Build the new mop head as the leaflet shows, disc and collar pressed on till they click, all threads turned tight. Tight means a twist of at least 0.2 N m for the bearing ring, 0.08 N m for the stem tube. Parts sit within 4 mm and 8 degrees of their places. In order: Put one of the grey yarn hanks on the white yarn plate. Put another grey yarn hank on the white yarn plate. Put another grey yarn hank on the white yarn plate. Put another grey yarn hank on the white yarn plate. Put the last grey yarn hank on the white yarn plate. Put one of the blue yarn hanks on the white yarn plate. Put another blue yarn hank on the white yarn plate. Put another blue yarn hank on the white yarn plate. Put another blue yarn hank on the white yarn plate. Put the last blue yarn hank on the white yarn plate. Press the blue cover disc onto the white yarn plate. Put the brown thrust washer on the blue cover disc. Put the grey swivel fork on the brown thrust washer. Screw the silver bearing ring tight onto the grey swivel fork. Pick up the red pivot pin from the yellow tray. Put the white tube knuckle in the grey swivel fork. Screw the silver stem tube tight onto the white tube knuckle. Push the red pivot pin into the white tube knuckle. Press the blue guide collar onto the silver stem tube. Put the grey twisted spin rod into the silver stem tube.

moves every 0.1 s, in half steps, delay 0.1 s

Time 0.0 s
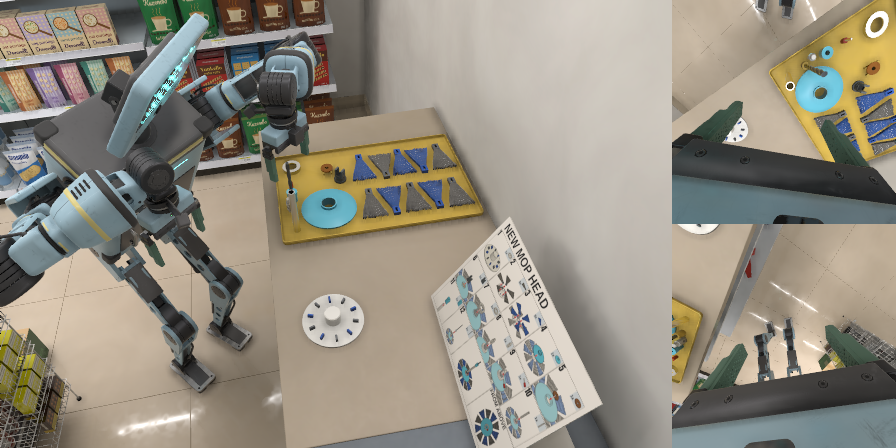C547 R401708435500600500442500419110e341671391 L460702492500600499558501581110e465668566

hold
R500494500e506508496 L500494500e506508496
R500482502e519520491 L500482500e515516489
R500468502e525518490 L500468500e517514485
R500456500e524508496 L498454500498500498500e513502483
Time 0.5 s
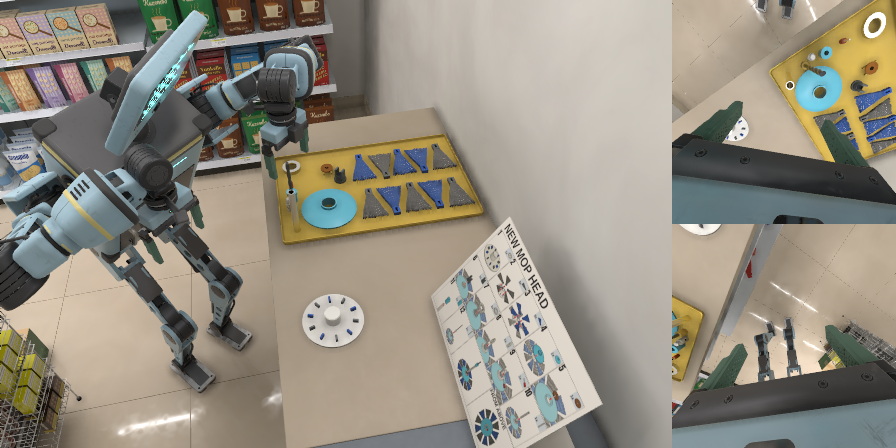C547 R401705435500600500442500419110e343673390 L460699492500600499558501581110e466670565

R498446500498500498500e524498502 L498442502e507494480
R498452502e518490503 L498452502e503488484
R498460502e512484505 L500460500e501482490
R500462500e508480505 L500460500e499476492
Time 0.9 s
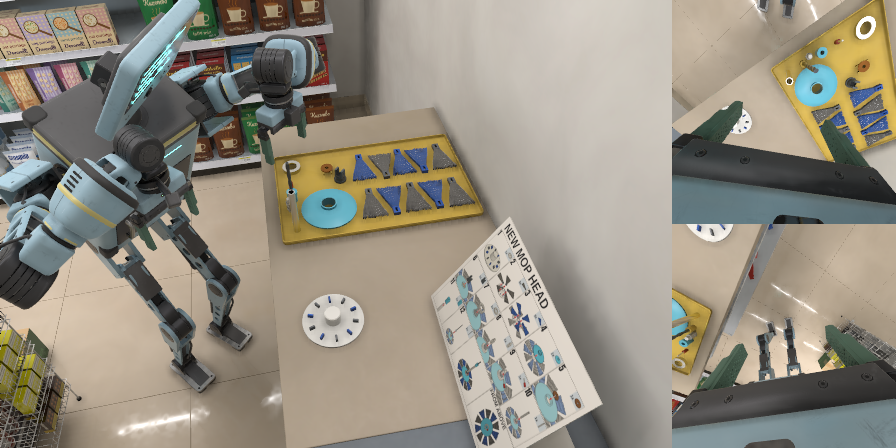C547 R401694435501600499442500419110e348673390 L460688492501600498559501581110e468669561

R500458500e506474506 L500456500e494468496
R500460502e501472508 L498462500e494466500
R498462502e497468508 L498462500e492462503
R500460500e493462510 L500458500e490456505
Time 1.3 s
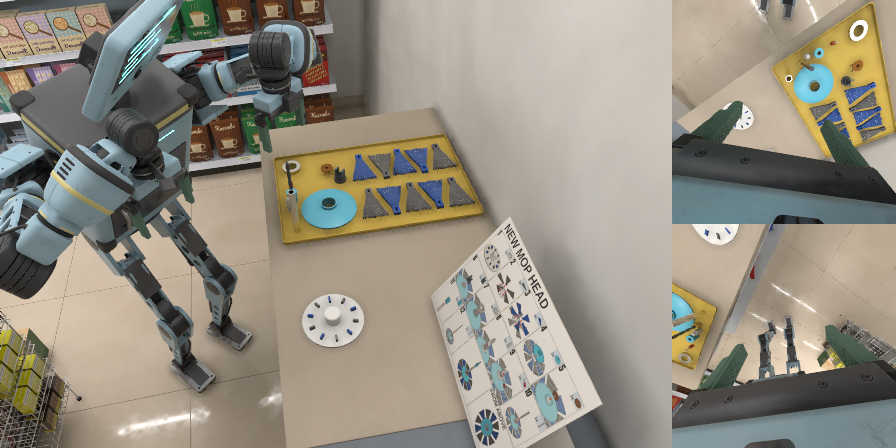C547 R400685435501600499442500419110e349667391 L460679493501600498558501581110e467662560

R502464498e491462511 L500464500e488462503
R502474498e489468509 L502476498e488470503
R502488498502500502500e487476509 L504488496e490476503
R502504498 L504504496502500502500
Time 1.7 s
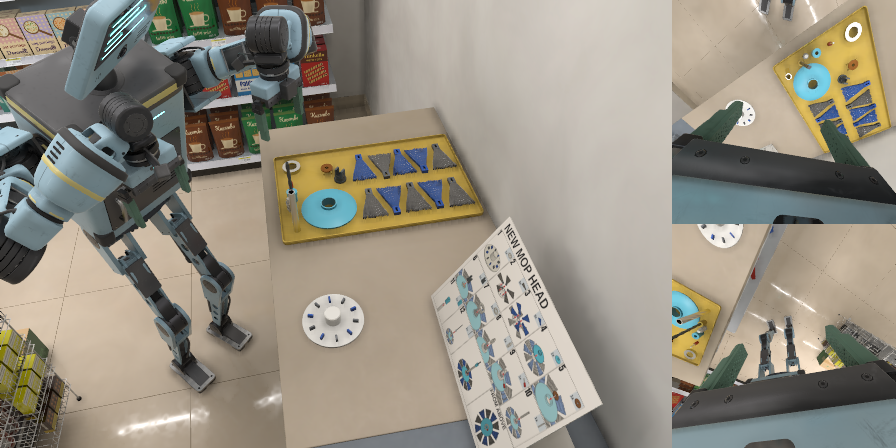C547 R401677435501600499442500419110e347659393 L460672492501600499559501581110e464654561

hold
R502504498 L502504500
hold
R498494502500500500500
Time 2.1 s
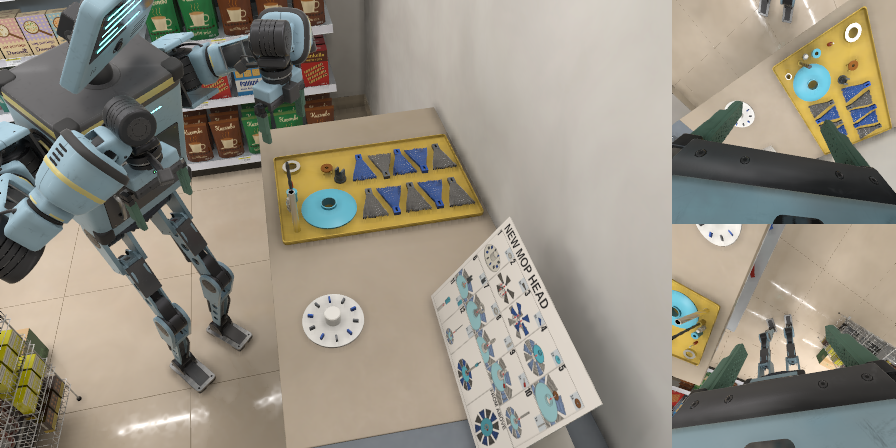C547 R401679434500600500442500419110e346659394 L461673492500600500558501581110e464653561

R491498487498502498500e482490495
R470500444492510493500e425472477
R447502402489518489500e382462469
R436502385487522487500e363462476
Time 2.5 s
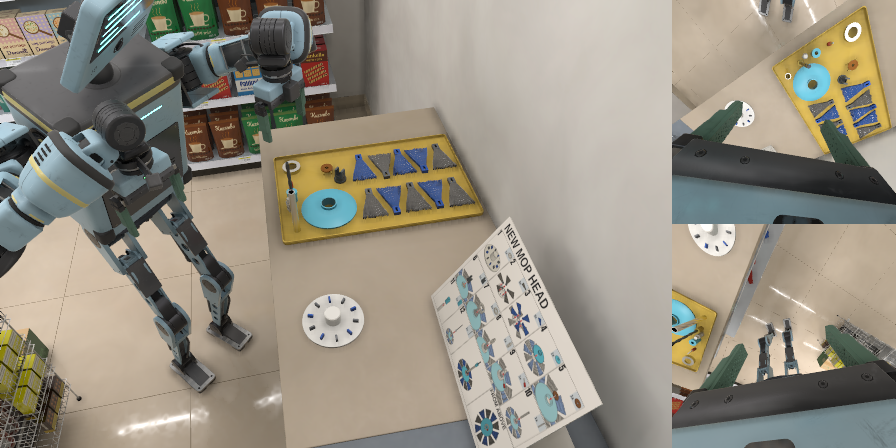C547 R397679427503600496438499422110e340656392 L461673492500600499558501581110e464653561

R436500385485522487460e369472486
R438500387485520487460e382500489
R440504389487520489460e402526491
R440502387487520489473e410534496
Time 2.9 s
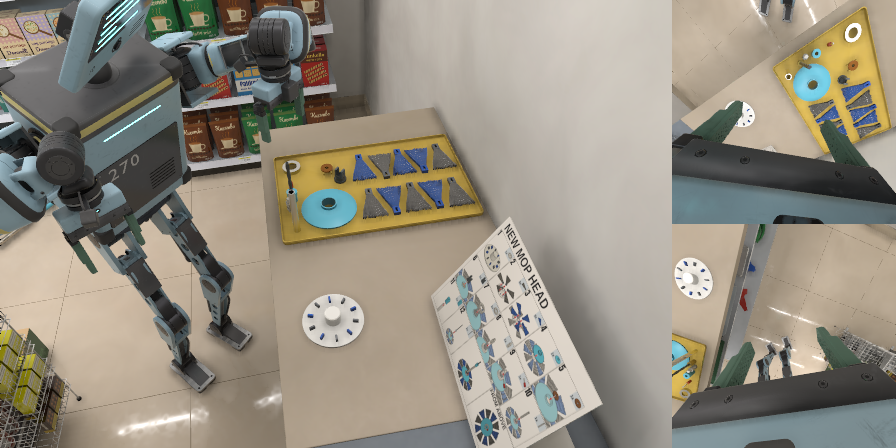C547 R383680402511598485426499433080e311652387 L460673492500600499558501581110e464653561

R438500387485522487500
R436502389485522487500
R443500404487518489500
R468500446492510495500 L500500500
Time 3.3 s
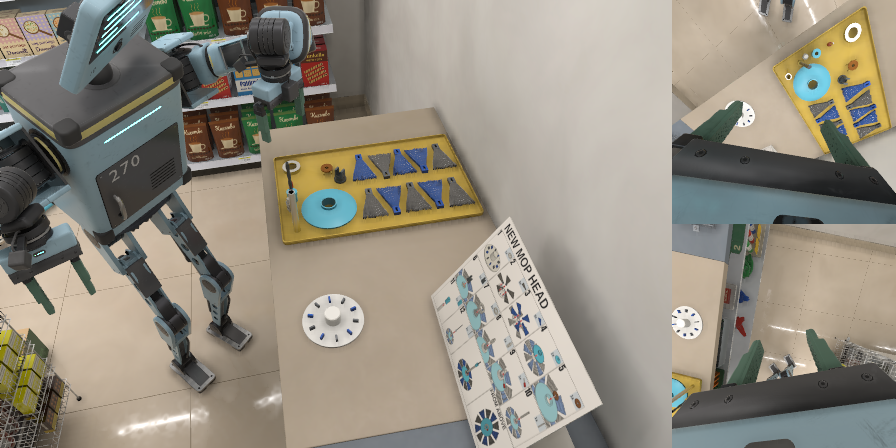C547 R370681378517595474416500445060e293660387 L460673492500600499558501581110e464653561

R493500483
hold
R502498502
hold
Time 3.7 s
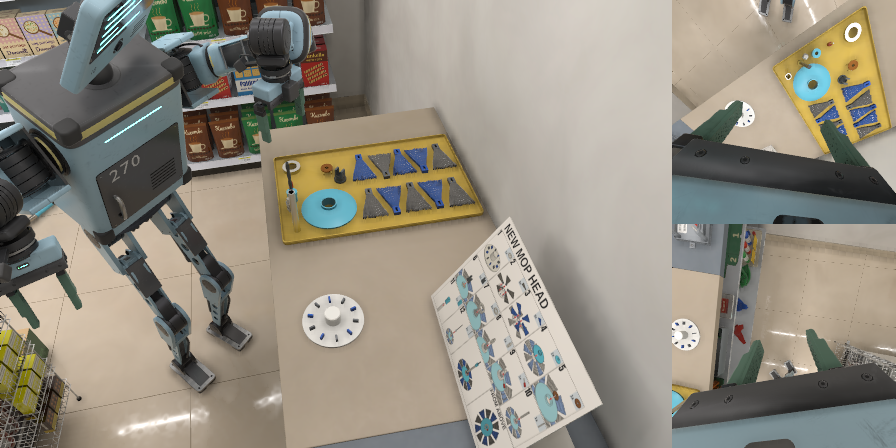C547 R368681373518594471415500448060e289662388 L460673492500600499558501581110e464653561

hold
hold
R500498502
hold
hold
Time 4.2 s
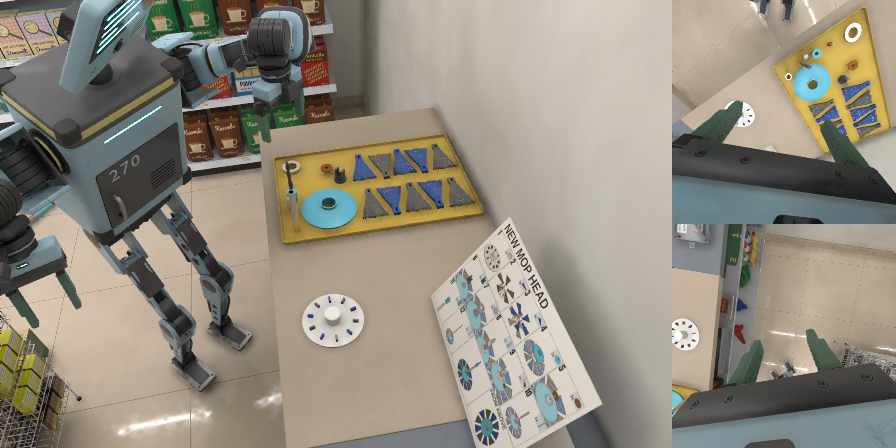C547 R367680373518594471415500448060e289662388 L460673492500600499558501581110e464653561

hold
B505500500
B516499499
B531498498
R509504493500500500500 B544497497
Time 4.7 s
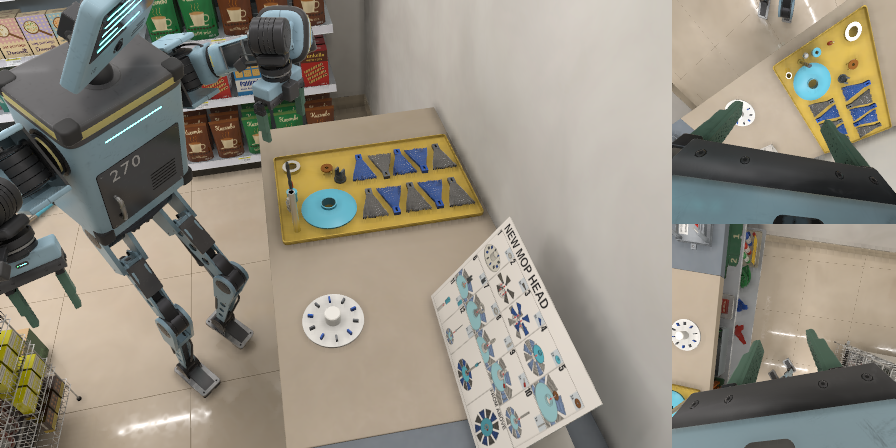C547 R368680373518594471415500448060e291662386 L461672491500600499559501581110e466653559

R511506491 B553496497
B558496497
B559496497
B556497496
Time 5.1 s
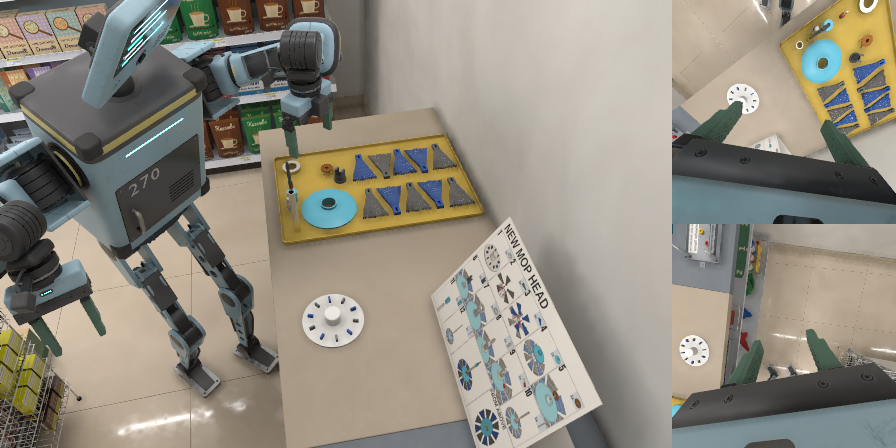C547 R385680357518594471414500449060e306662373 L479673475500600499559501581110e483653544

B549497497
B538498498
B525498498
B511499499
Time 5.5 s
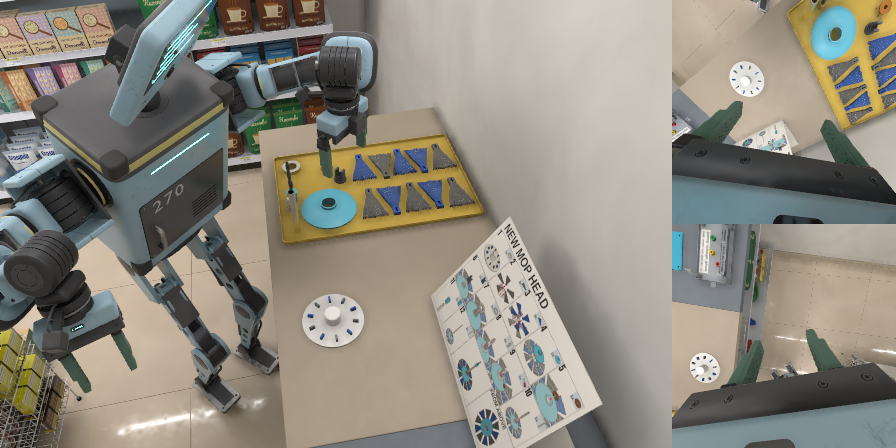C547 R401681342517594471414500449060e322662359 L496673459500600500560501580110e500653529

hold
hold
hold
hold
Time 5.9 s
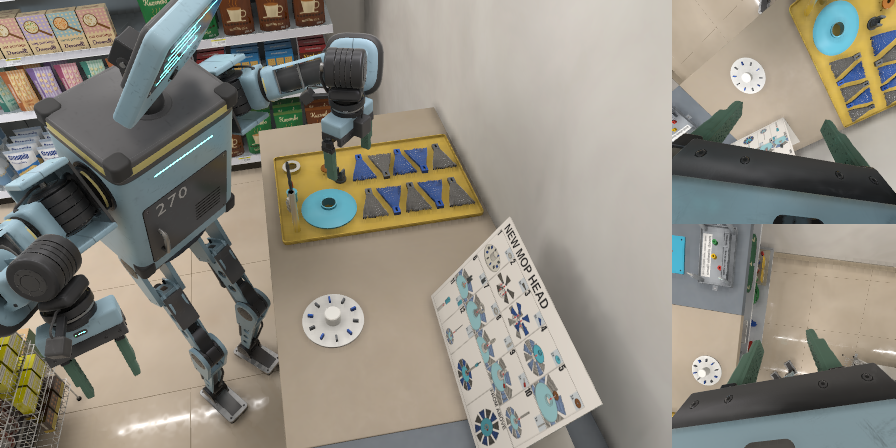C547 R402680342517594470414500449060e324662357 L497673458500600499560501580110e502653527

hold
hold
hold
L509532539500474500500e502490554
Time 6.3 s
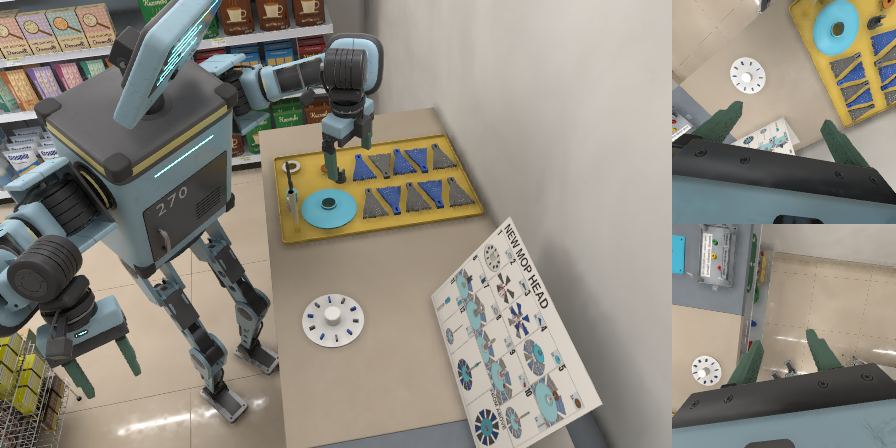C547 R402680341517594470414500449060e324662357 L497673458500600499560501580110e502653527

L523566574500446500500e500484608
L529578594500434500500e497498624
L527576594500436500460
L524578590500436500460
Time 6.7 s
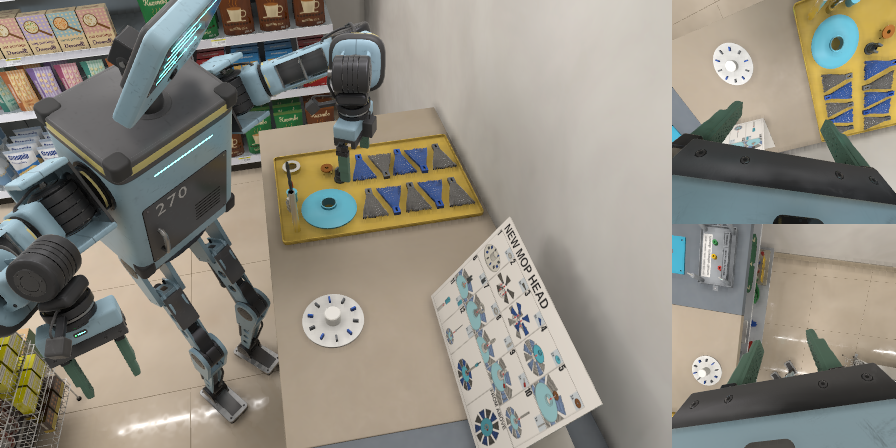C547 R402680341518594470414500449060e324662358 L501684471501600499532500595110e502652545

L524576586500436500460
L526576588500436500460
L528576590500436500460
L526576590500436500462
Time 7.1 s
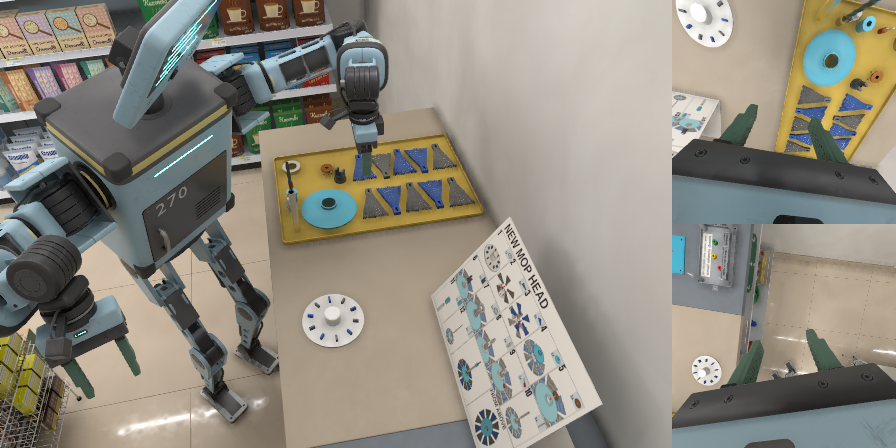C547 R402680341517594470414500449060e324662357 L507701490501600499483501599064e500662566

L524576588500438500500
L526574586500438500500
L526576588500436500500
L526576588500436500500
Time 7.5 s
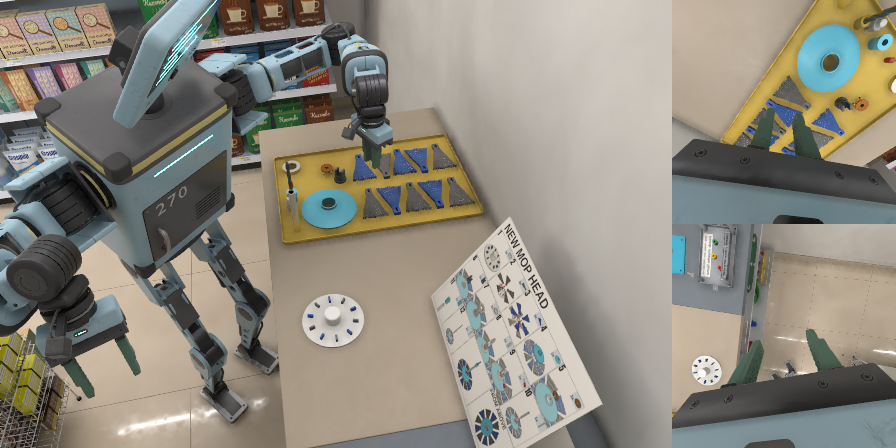C547 R402680341518594470414500449060e324662358 L512718510500600500440501580026e492671584

L526576588500436500500
L526574586500436500500
L526576586500438500500
L526576588500438500500
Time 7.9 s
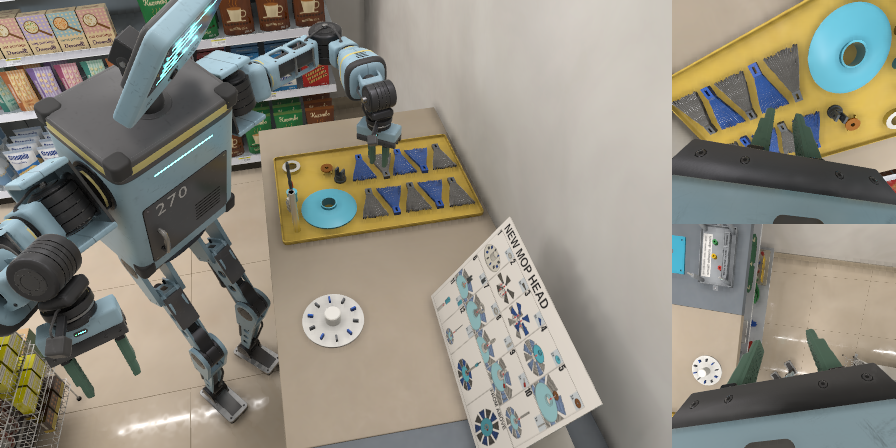C547 R402680341518594470414500449060e324662358 L517735530500600500409500542026e481677597

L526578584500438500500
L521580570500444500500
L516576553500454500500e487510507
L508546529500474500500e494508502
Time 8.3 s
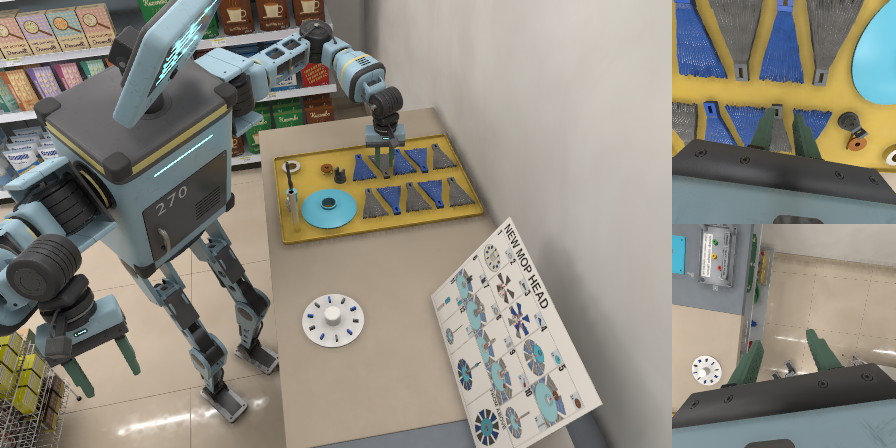C547 R402680341518594470414500449060e324662358 L522752548500600500400500497026e473679604

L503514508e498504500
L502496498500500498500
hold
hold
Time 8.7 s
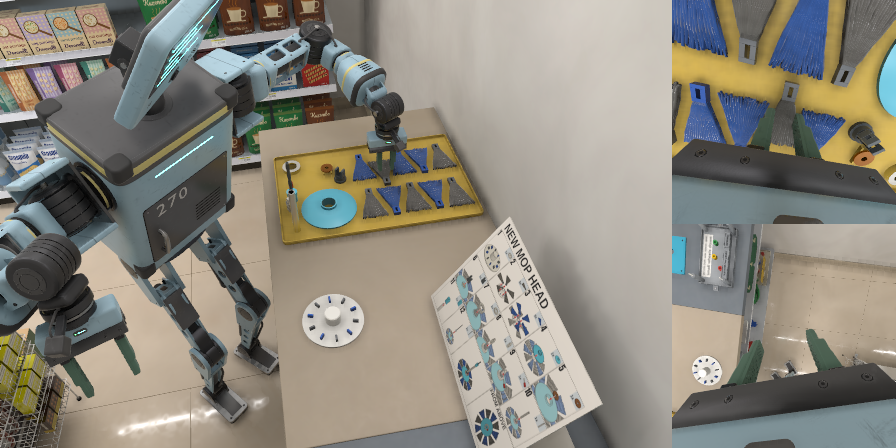C547 R402680341517594470414500449060e324662357 L524758552500600500401500485026e473680604

L502502474500498500500
L501502454
L500500466
L501500488
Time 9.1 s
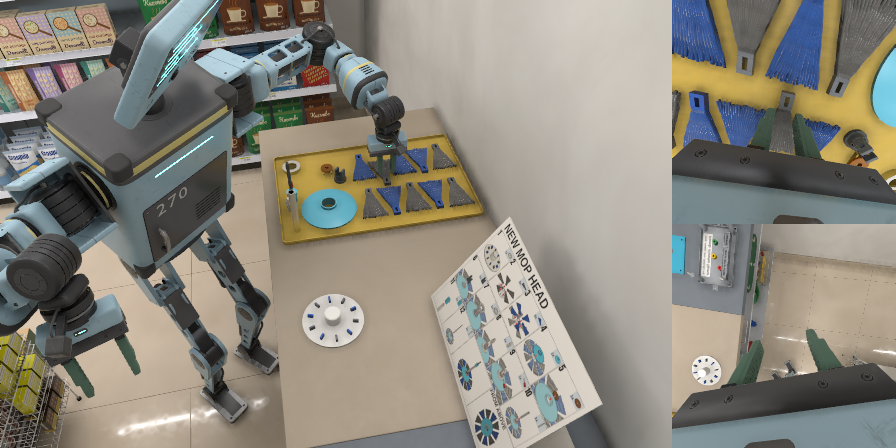C547 R402680341517594470414500449060e324662357 L524758547500600500401500484026e476680602

L500500500
hold
hold
hold
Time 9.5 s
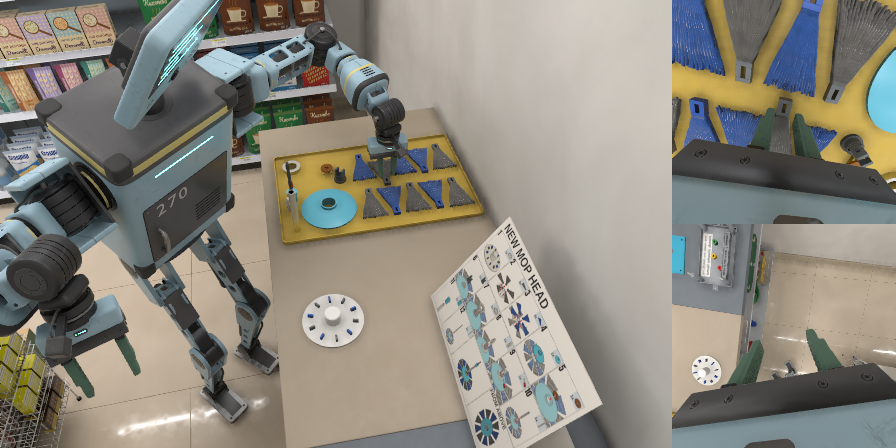C547 R402680341517594470414500449060e324662357 L524758545500600500401500484026e477680601

L500512498500498500500
L502526498
L502530498
L500526500
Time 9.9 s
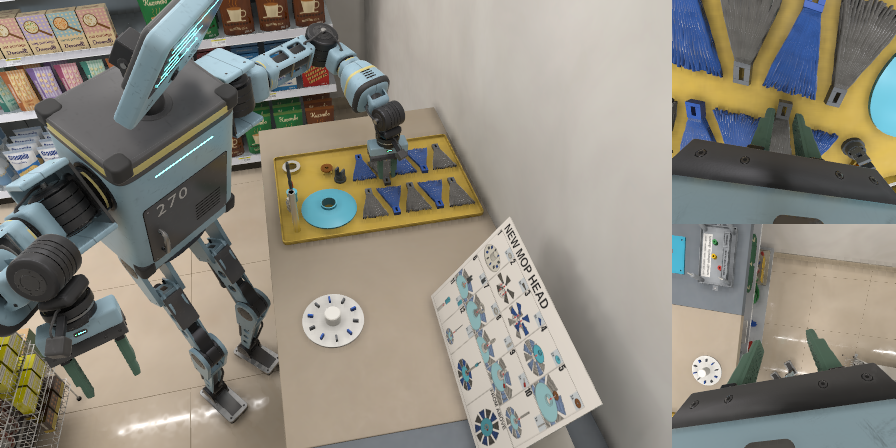C547 R402680341517594470414500449060e324662357 L524761545500600500401500484026e478680600

L500516500
L500506500500500500486
hold
hold
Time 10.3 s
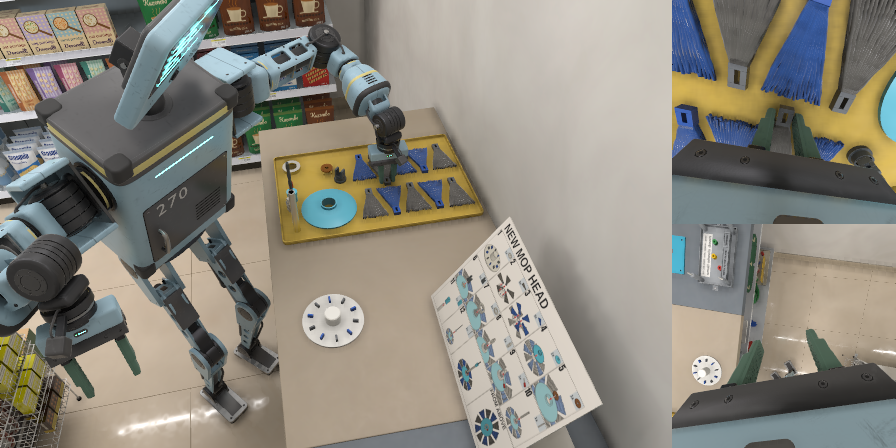C547 R402680341517594470414500449060e324662357 L524765545500600500401500484020e479680599

hold
L498494498500500500492
L497462492500502500500
L494430477500506500500
L482434445500512500500
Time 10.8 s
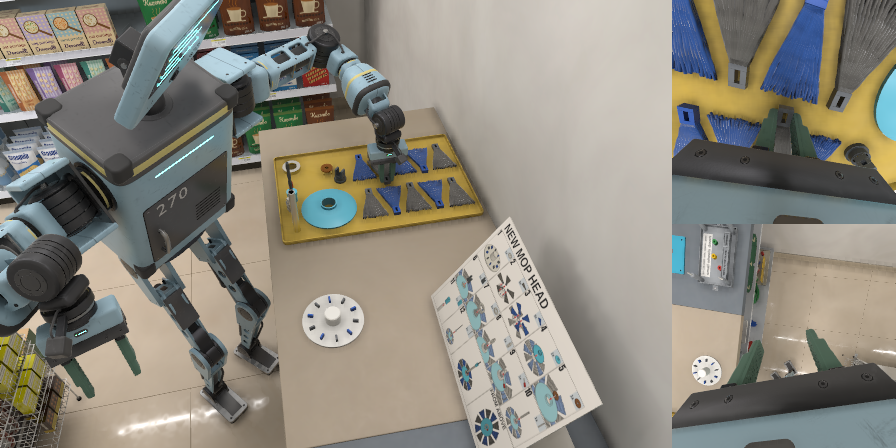C547 R402680341517594470414500449060e324662357 L524761544500600500401500484019e478680600

L470456410500518500500
L466480389500520500500e556490444
L464496383500520500500e563486428
L464500383500518500500
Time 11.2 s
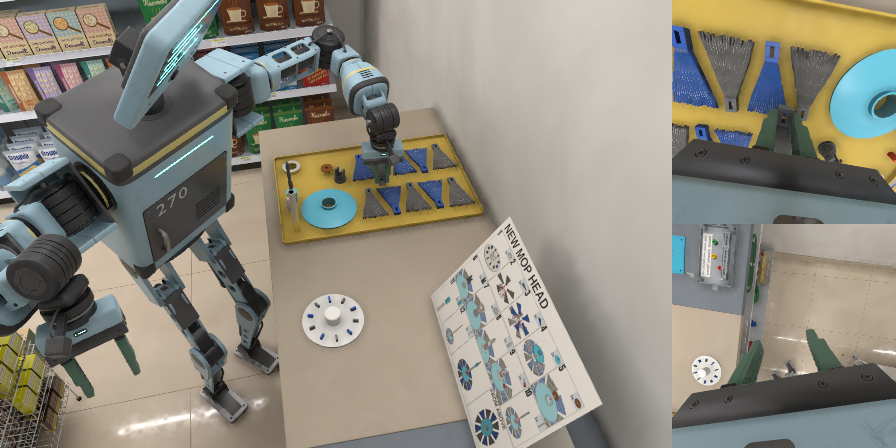C547 R402680341517594470414500449060e324662357 L518751527500600500400500496019e485679593

L460504385500518502500
L460502383500518500500
R500500500 L462502385500518500500
L462502385498520500500e540496393
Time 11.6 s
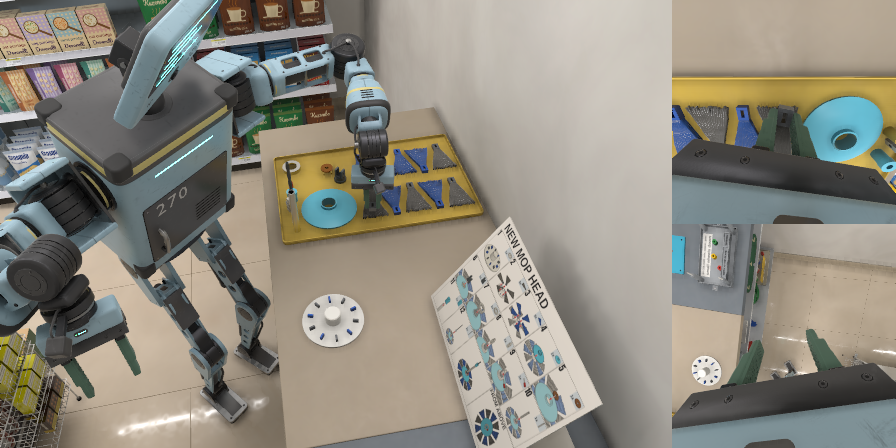C547 R402680341517594470414500449060e324662357 L510751501500600501400500510019e498677574

L462504383498520500500e532496388
L462502383498518500500e524500383
L462504385500518500500e516504383
L462502385500518500500e507506382
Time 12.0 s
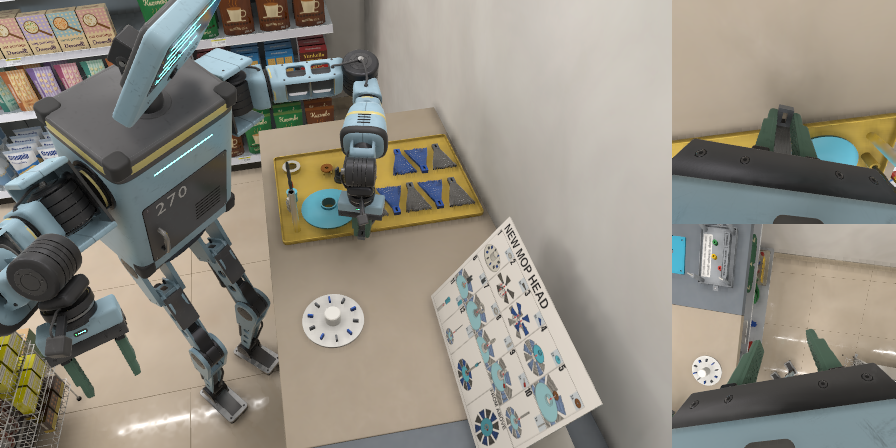C547 R402680341517594470414500449060e324662358 L502752475500600500403500524019e506677549

L462500383500518500500e498506386
L462502385498518500500e488508385
L464504387498518500500e480510390
L471514406498516500500e477514408
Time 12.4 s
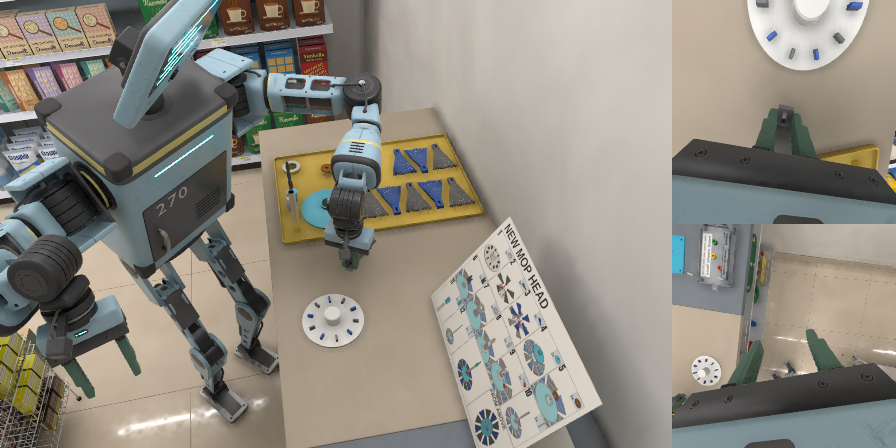C547 R402681341517594470414500449060e324662357 L494753450500600500407500537019e505678523

L477528434500510500500
L488522467
L499506490498502500500
hold
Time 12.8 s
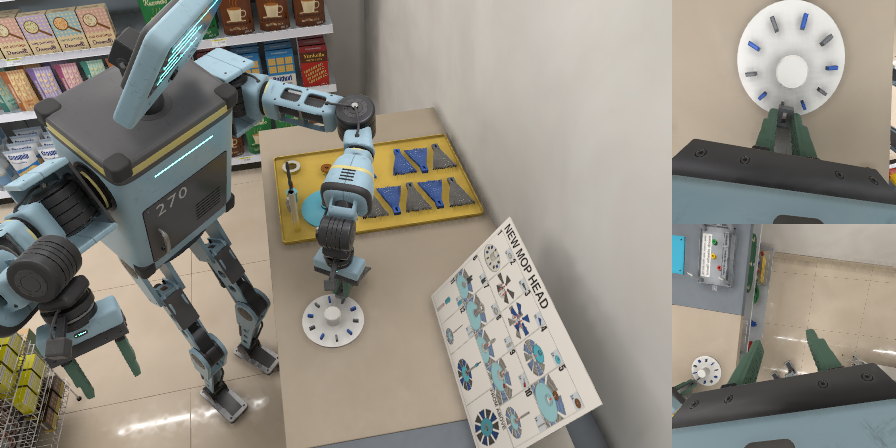C547 R402680341517594470414500449060e324662357 L489756434500600500411500545019e501682507

hold
L504514502
L506526504
L504530504
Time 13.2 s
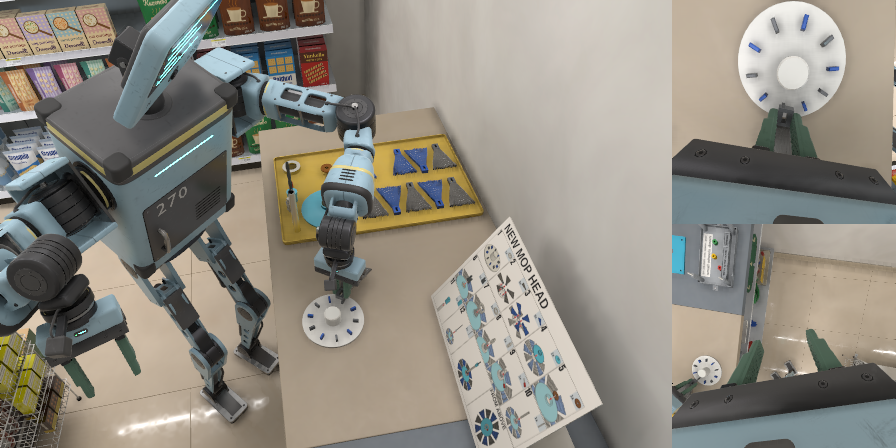C547 R402680341517594470414500449060e324662357 L490758434500600500411500545019e501682508

L504526502
L500524502500502500500
L500522502
L500512500
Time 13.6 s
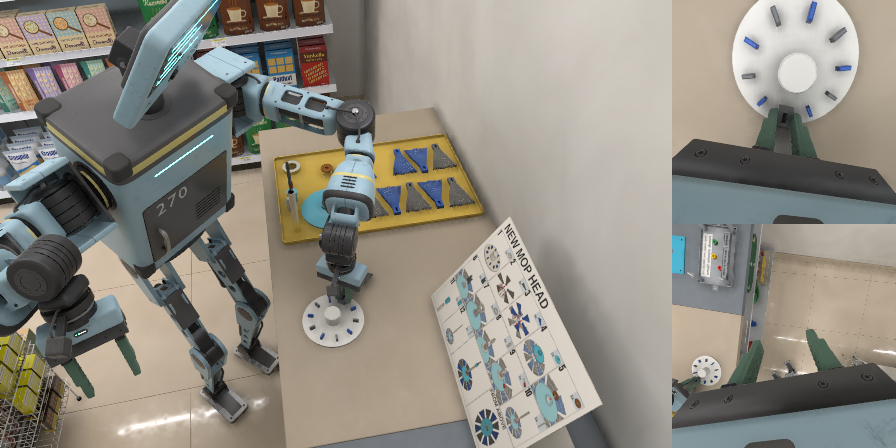C547 R402680341517594470414500449060e324662357 L490764435500600500411500546019e501686508

hold
hold
L500504500500500500510
L500504500500500500503
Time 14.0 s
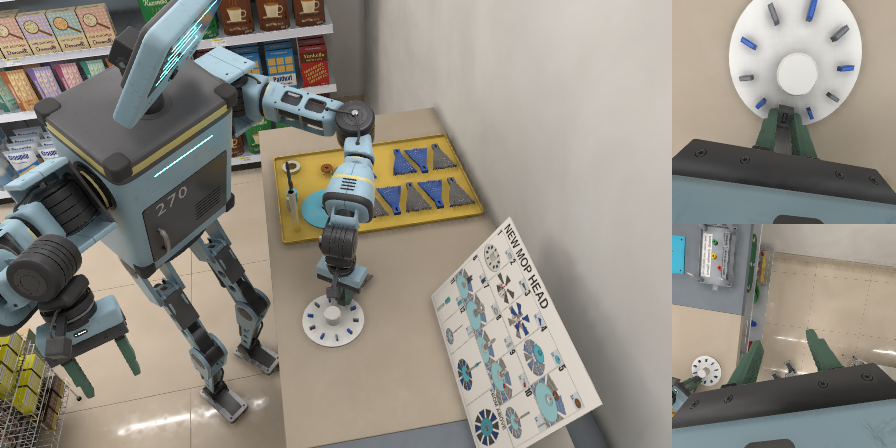C547 R402680341517594470414500449060e324662357 L490764435500600500411500546019e501686507

L502502502
L502494502
L504472506500498500500
L507440513500496500500
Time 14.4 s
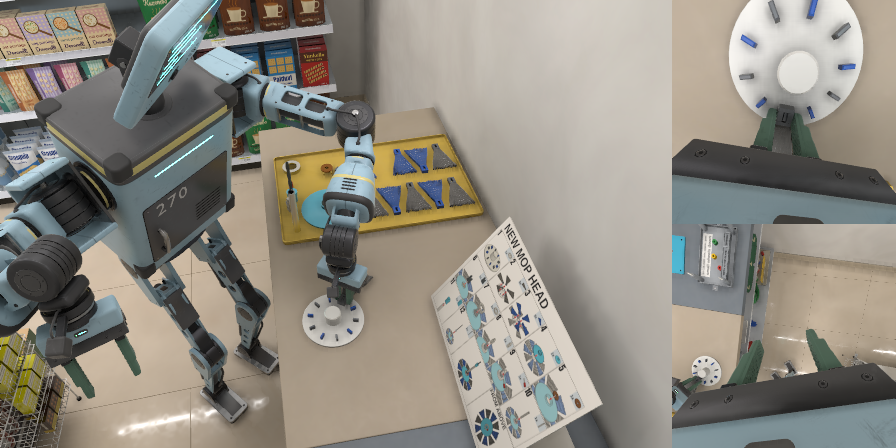C547 R402680341517594470414500449060e324662357 L491764436500600500411500546022e501686508

L519430535500492500500
L537446571500486500500
L549470596500482500504
L553488604500480500500e516482605
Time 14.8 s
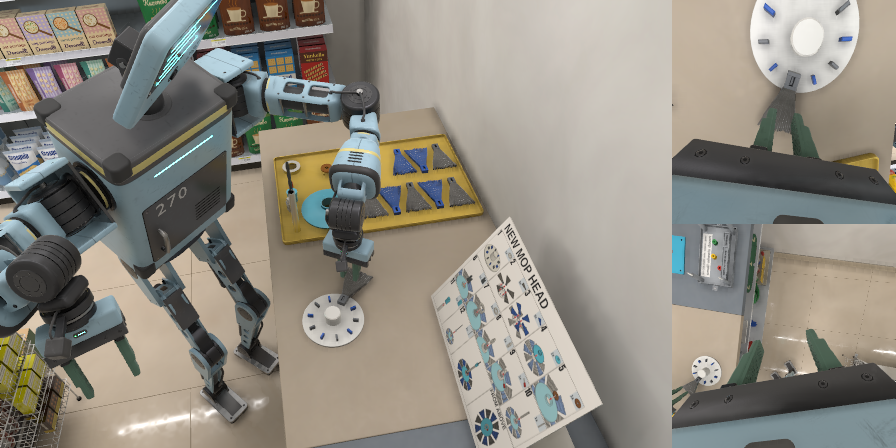C547 R402680341518594470414500449060e324662357 L496751446500600499408500538024e504679518

L552498606502482500500e508486605
L555498604500482500500e500492604
L554500606500482500500
L554500606502482500500
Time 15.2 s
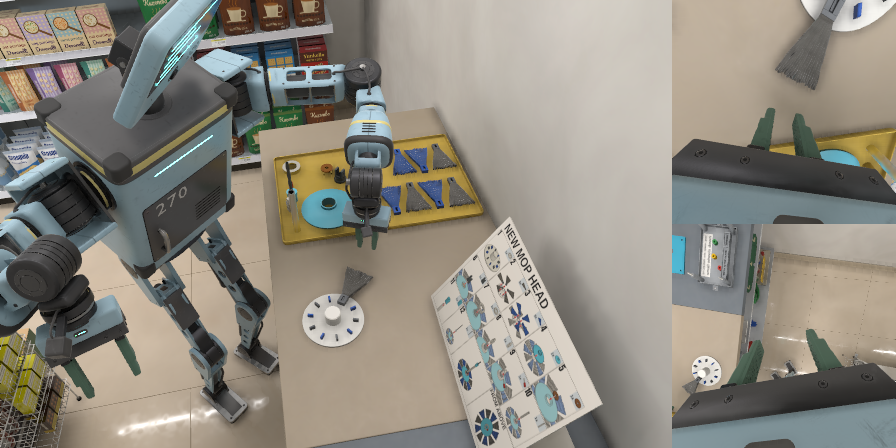C547 R402680341518594470414500449060e324662357 L508750470500600499403501525026e506676542

L554502606502482500500
L555502604500484500500
L555500604500484500500
L556500606502482500500
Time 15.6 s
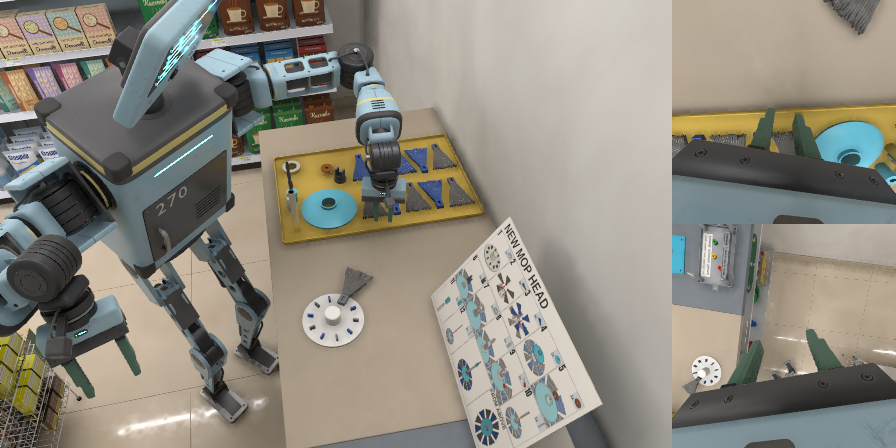C547 R402680341517594470414500449060e324662358 L520751493500600499401500512026e502677563

L554500606502482500500e467496572
L555500604500482500500e467496562
L555502604500482500500
L555504604500482500500
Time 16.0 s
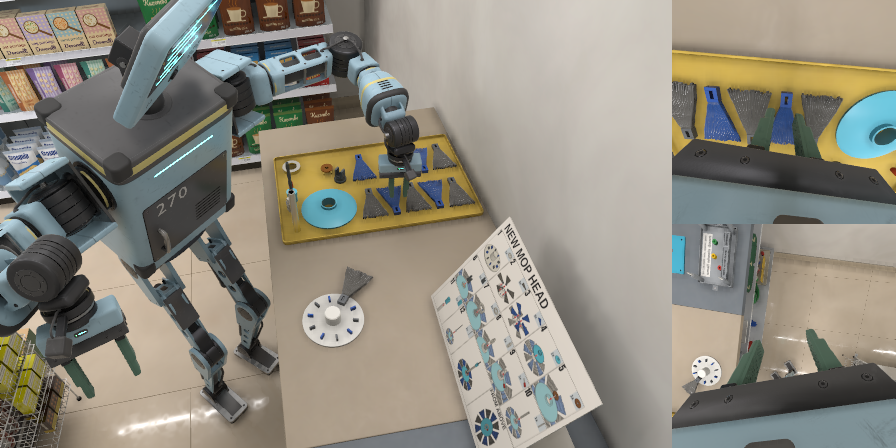C547 R402680341517594470414500449060e324662357 L532751517500600499400500498026e495677580

L549520594500484500500
L539546571500486500500
L523548544502488500500
L509526519
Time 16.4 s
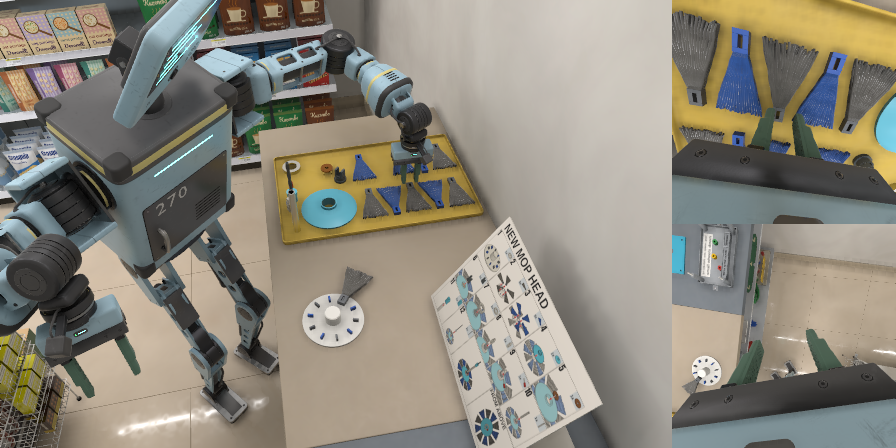C547 R402680341517594470414500449060e324662357 L541757535499600499401499486026e490679587

hold
hold
hold
L502502502500500498497
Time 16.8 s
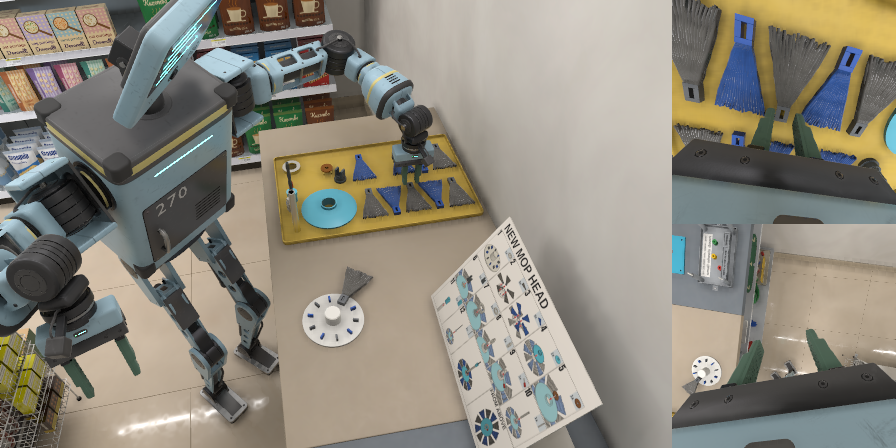C547 R402680341517594470414500449060e324662357 L541759536500600500401500485026e490680587

L504504504
L502514502
L500522500
L500524500
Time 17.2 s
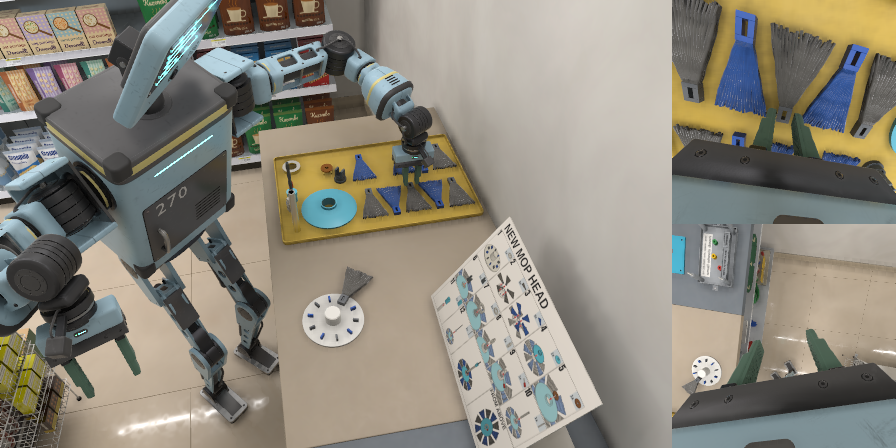C547 R402680341517594470414500449060e324662357 L542761537501600500401501485023e490680587

L500522500
L500514500
L498504500500500500489
hold
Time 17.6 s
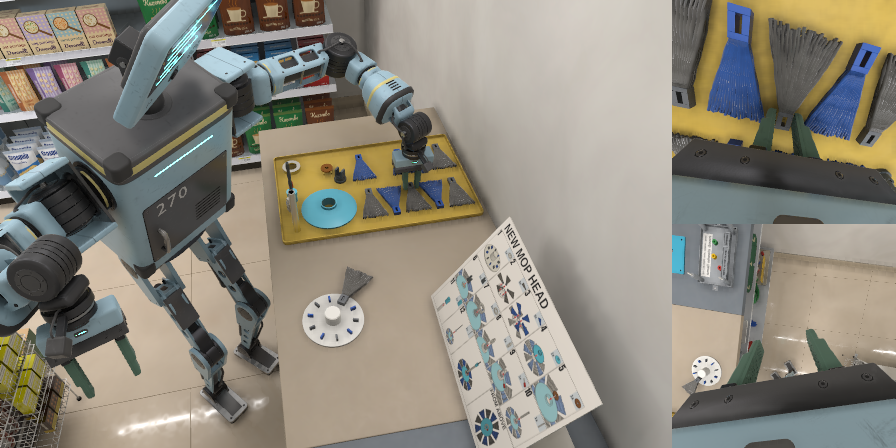C547 R402680341517594470414500449060e324662357 L542765537501600500401501485022e490681586

L500500500
hold
L500494498500500500492
L497462492
L491430479
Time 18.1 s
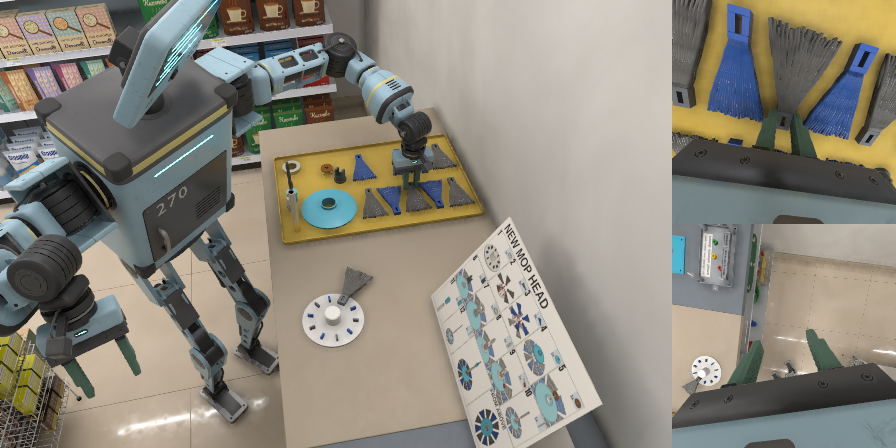C547 R402680341517594470414500449060e324662357 L541763537501600500401501485019e490681586

L476432446
L460456415e522484470
L455480395
L454494390
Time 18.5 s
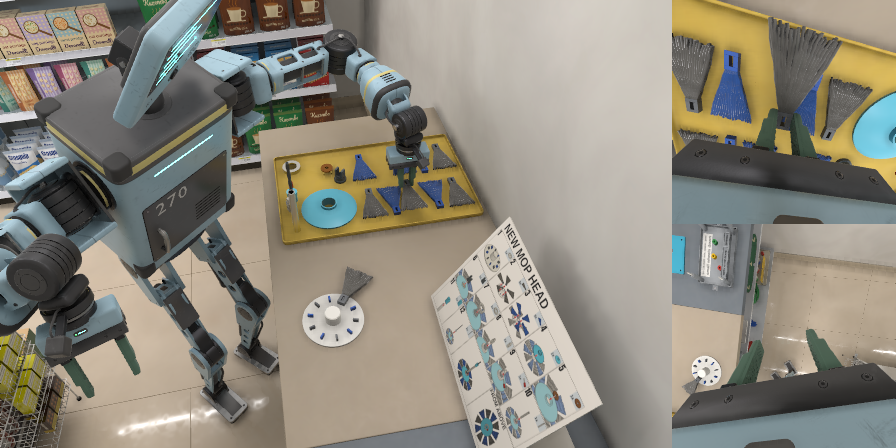C547 R402680341517594470414500449060e324662357 L536751523501600500401501485019e491678585

L450502390
L450502390
L452502388e534494418
L452502388e530494414
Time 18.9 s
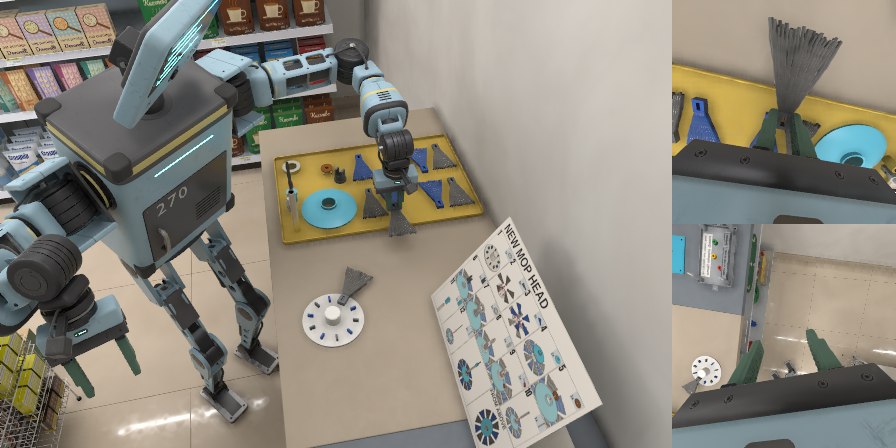C547 R402680341517594470414500449060e324662357 L525751498501600500401501485019e499677571

L452500388e527498408
L452502390e521502403
L452502390e515502399
L452502390e507502396
